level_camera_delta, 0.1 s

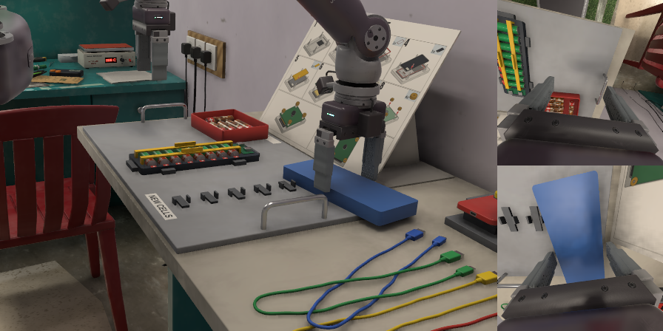R 170 323 876, -1 100 -1, 82 1 58, 94. L -188 220 1184, -1 100 0, -44 0 90, 94. Base. Camera 363, 1 33 94, 100 -4 0

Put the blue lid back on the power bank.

R500509500500500500500 L500500500 B500500500
